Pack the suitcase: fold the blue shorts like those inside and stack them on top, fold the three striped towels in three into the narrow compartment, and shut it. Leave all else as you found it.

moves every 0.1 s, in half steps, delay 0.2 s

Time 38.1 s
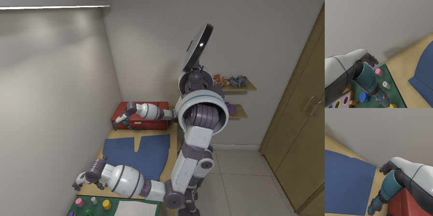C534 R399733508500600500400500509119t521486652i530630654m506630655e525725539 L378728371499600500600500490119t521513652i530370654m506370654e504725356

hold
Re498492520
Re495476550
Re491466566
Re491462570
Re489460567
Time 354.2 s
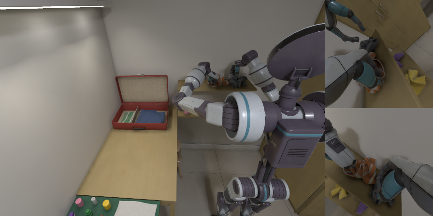C534 R661647578500600509495491599037t522529653i530587655m505587655e717672482 L618673595500591543400500500000t521456654i526438654m509446590e530655489

L500500502t504467487m500500496
Lt504467487i505526487m500500496
Lm500500496
Lm500500496
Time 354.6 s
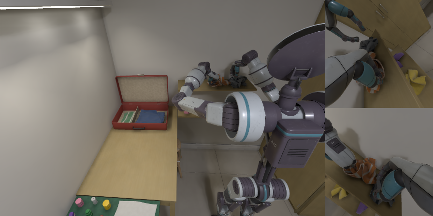C534 R661647578500600509495491599037t522529653i530587655m505587655e717672482 L617673595500591542400500500000t520455654i525438654m509446585e530655489

L502500502m500500496
Lm500499497
hold
Lm500498499
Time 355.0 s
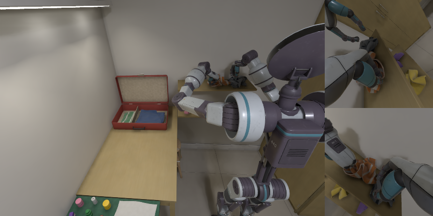C534 R661647578500600509495491599037t522529653i530587655m505587655e717672482 L618673595500591542400500500000t521454654i526438654m509446581e530655489

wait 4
L499494496
L497486493498500500500e492488500
L494478490496500499500
L488472489496500501500
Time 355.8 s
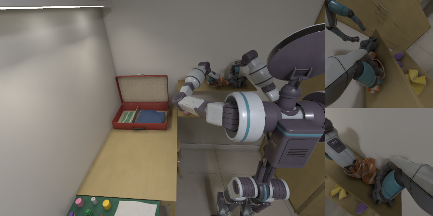C534 R661647578500600509495491599037t522529653i530587655m505587655e717672482 L618672594500591542400500501000t521454654i526438654m509444579e529654489

L484472488494500501500
L479472491492500500500
L473476494
L468482497496500499500
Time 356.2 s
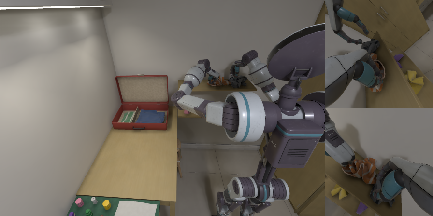C534 R661647578500600509495491599037t522529653i530587655m505587655e717672482 L615666592500592539400500500000t521454654i526438654m509444579e528651490

L464488498
L461490500498500502500
L461492500498500502500
L463496500
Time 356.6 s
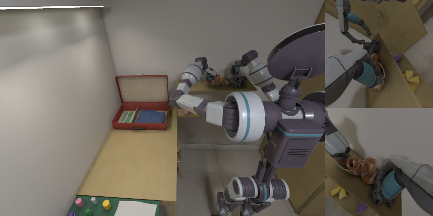C534 R661647578500600509495491599037t522529653i530587655m505587655e717672482 L608662591500593537400500500000t521454654i526438654m509444579e524649488

L465498502498500500500
L470498504498500500500
L479498503
L485500501498500502500
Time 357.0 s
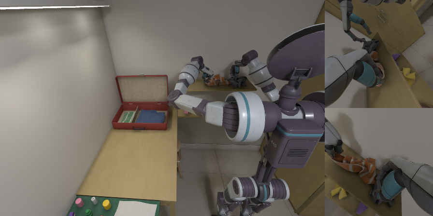C534 R661647578500600509495491599037t522529653i530587655m505587655e717672482 L600661591500593535400500501000t520454654i526438654m509444579e522649487

L492500500
hold
hold
hold
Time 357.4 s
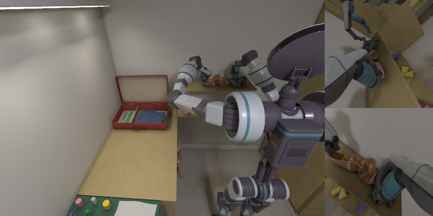C534 R661647578500600509495491599037t522529653i530587655m505587655e717672482 L597661592500594534400500501000t520454654i526438654m509444579e521648486

hold
L489502502
L479502501
L467502503
L456502504
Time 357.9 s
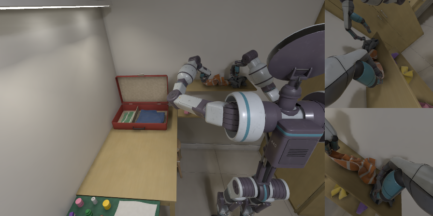C534 R661647578500600509495491599037t522529653i530587655m505587655e717672482 L595661592500594534400499501000t520454654i526438654m509444579e520648486

L450504505498500500500e478492489
L448504505
L447502507
L445500506
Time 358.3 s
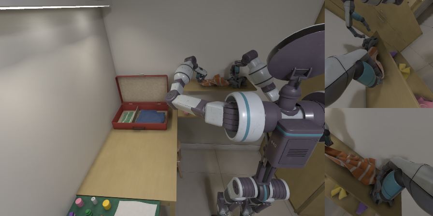C534 R661647578500600509495491599037t522529653i530587655m505587655e717672482 L586662593500594534400500501000t520454654i526438654m509444579e517647484

L446504504498500500500
L448504505
L445504506498500502500
L445502506
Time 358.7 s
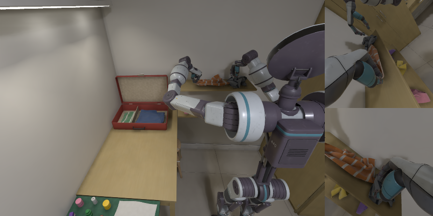C534 R661647578500600509495491599037t522529653i530587655m505587655e717672482 L574663594501594533400500501000t520454654i526438654m509444579e513646482

L448504505
L450502505
L452502506
L458502505498500502500
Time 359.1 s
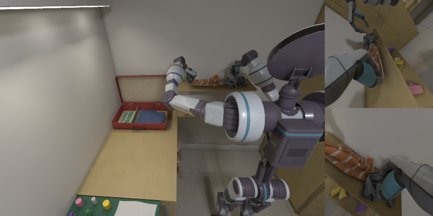C534 R661647578500600509495491599037t522529653i530587655m505587655e717672482 L561663595500595532400500501000t520454654i526438654m509444579e510645480

L469502503
L479500501e493490496
L490500500
hold
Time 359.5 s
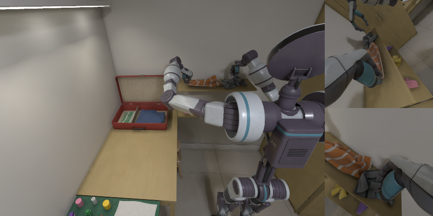C534 R661647578500600509495491599037t522529653i530587655m505587655e717672482 L554664596500595531400500501000t520454654i526438654m509444579e509644480

hold
hold
hold
hold
R499504506
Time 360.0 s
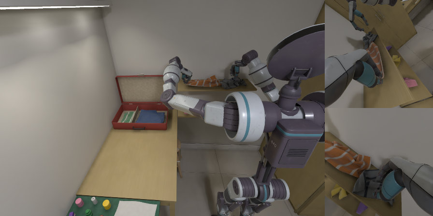C534 R661647578500600509495491599037t522529653i530587655m505587655e717672482 L553664596500595531400499501000t520454654i526438654m509444579e509643480

R499508514498500502500
R499514522496500501500e509482506
R500520529496500499500e523472507 L500500502500500498500
R502524529496500499500e513480505
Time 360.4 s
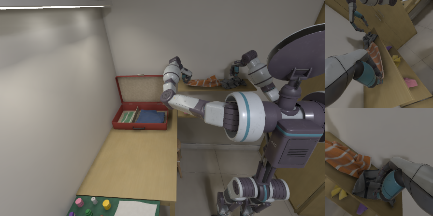C534 R660648580499600508495492600037t522529653i530587655m505587655e716672483 L553664596500595531400499501000t520454654i526438654m509444579e509643480

R502528529494500501500e497492505
R500530529494500501500
R501532525496500501500
R500536518496500499500
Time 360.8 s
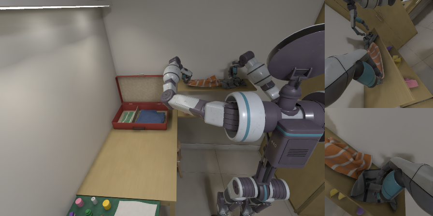C534 R661654587500600503495497600037t522529653i530587655m505587655e718667484 L554664596500595531400500501000t520454654i526438654m509444579e509643480

R501538513
R500540508500500500500
R501540506
R501538504
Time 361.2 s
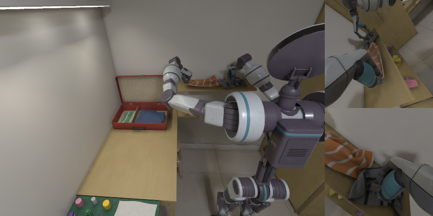C534 R661663590500600501495499600037t522529653i530587655m505587655e717670484 L553664596500595531400500501000t520454654i526438654m509444579e509643480

R500530502
R500524500
R500518500
hold
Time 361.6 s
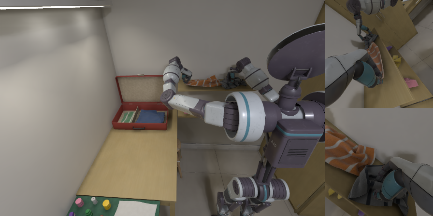C534 R661670591500600501495499600037t522529653i530587655m505587655e717673482 L553663596500595531400500501000t520454654i526438654m509444579e509643480

hold
hold
hold
hold
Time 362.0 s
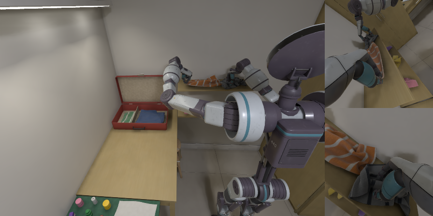C534 R661671591500600501495499600037t522529653i530586655m505587655e717674481 L553663596500595531400500501000t520454654i526438654m509444579e509643480

Ri500501500
hold
Ri501501500
hold
hold
Ri500501500
hold
hold
hold
hold
Ri499501501
hold
hold
hold
hold
hold
Ri501500500
hold
Ri501500499
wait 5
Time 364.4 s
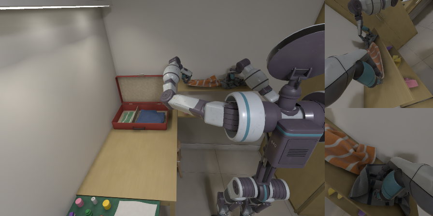C534 R661671591500600501495499600038t522529654i530587655m505587655e717674481 L553663596500595531400500501000t520454654i526438654m509444579e509643480

Ri499501501
hold
hold
hold
hold
hold
hold
Ri500500499
hold
Ri501500500
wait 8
Ri499501500
hold
hold
hold
R500504500
R500506500
R500510500
R500512502
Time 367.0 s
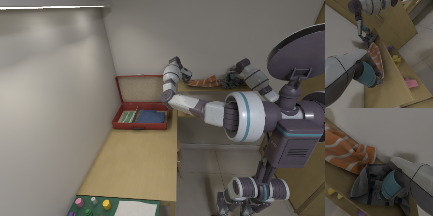C534 R661671591500600501495499600038t522529654i529587654m505587655e717674481 L553663596500595531400500501000t520454654i526438654m509444579e509643480

R500510502i501500500
R500506500
R500506498
hold
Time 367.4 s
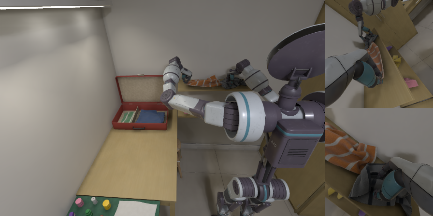C534 R661673591500600501495499600037t522529654i529587655m506586654e717675481 L553664596500595531400500501000t520454654i526438654m509444579e509643480

Rm501500500
hold
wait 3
L494500501
Rm500501501 L485498501
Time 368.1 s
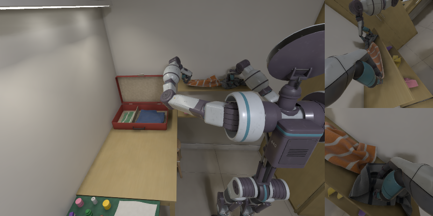C534 R661673591500600501495499600038t522529654i530587654m506587654e717675481 L553664596500595531400500501000t520454654i526438654m509444579e509643480

L477498503
Rm499501501 L472498504
L470498504
L469496503
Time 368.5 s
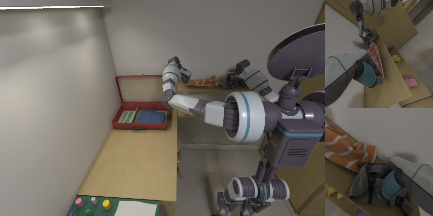C534 R661673591500600501495499600038t522529654i530587654m506587654e717675481 L550663596501595531400500501000t520454654i526438654m509444579e508643479

L466498505
L466498505
L469498503
L473498502
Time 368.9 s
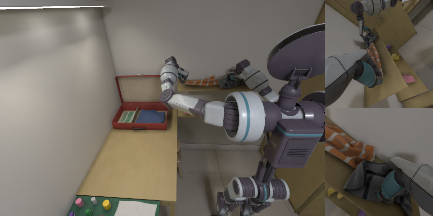C534 R661673591500600501495499600038t522529654i530587654m505587654e717675481 L544663597501595531400500501000t520454654i526438655m509444579e508642479

L479500503i505528487
L485498503
L491498502
hold
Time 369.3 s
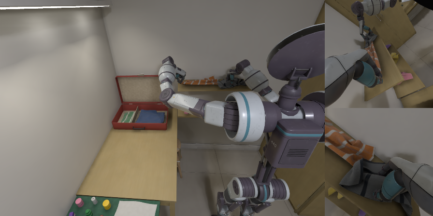C534 R661673591500600501495499600038t522529654i530587654m506587654e717675481 L538662597501595531400501501000t520453654i526437655m509444579e508640479

Rm500501501 Lt506472489
hold
hold
Lt504499500i499496501m500501504
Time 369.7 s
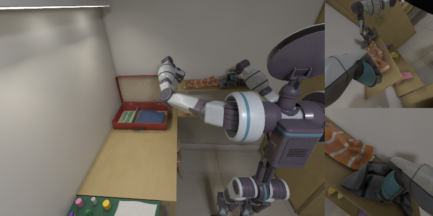C534 R660673591500600501495499600038t522529654i530587654m506587654e717675481 L537662597501595531400500501000t517450653i526440654m509444579e507640479

Lm500502508
Lm500502510
Lt506476491i504522491m500500502
Lt504482493i503515494m500500495
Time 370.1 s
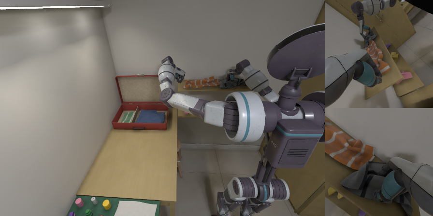C534 R661673591500600501495499600037t522529654i530587654m506587655e717675481 L537662597500595531400500501000t518451653i525435655m509446586e507640479

Lt504486496i502509497m500500497
Lt503509502i500490502m499501519
Lt501531504i501455503m498485551
Lt500552502i500444501m497447567
